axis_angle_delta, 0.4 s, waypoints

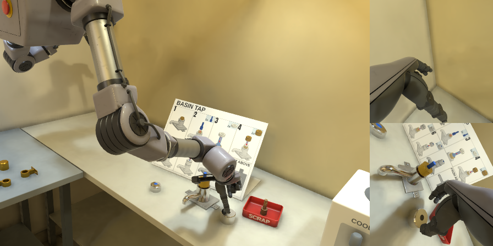R 364 -471 65, 18 -24 -95, 82 57 1, 65, tips 15 7 124, 24 87 125, 5 87 125, -11 40 66, -27 38 59. L 536 446 426, 46 -18 -87, -52 -85 -10, 96, tips 15 12 123, 26 -105 124, 5 -106 125, -16 -106 122, -40 -102 103. Base. Camera -436 -921 671, 72 59 -36, 66 -75 8

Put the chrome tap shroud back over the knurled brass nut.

right position: -0.2 -1.1 -0.8; rotation: -0.54 -0.17 0.83 3.3; gripper: 6.5; thumb: 0.0 0.0 0.0; index: 0.0 0.0 0.0; middle: 0.0 0.0 0.0; ring: 0.0 0.1 -0.1; little: 0.0 0.0 0.0
left position: 0.0 0.0 0.0
base: 0.0 0.0 0.0
